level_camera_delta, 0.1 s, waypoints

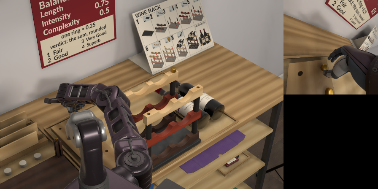R -279 1143 1372, 0 100 0, 10 0 100, 33, tips 12 17 104, 20 62 105, 5 62 105, -8 34 56, -18 33 50. Base. Camera 1209, 0 61 79, 100 1 0

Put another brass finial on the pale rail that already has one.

R500507499500500500499t500500500i500500500m500499500r500500499l500500500 B500501500
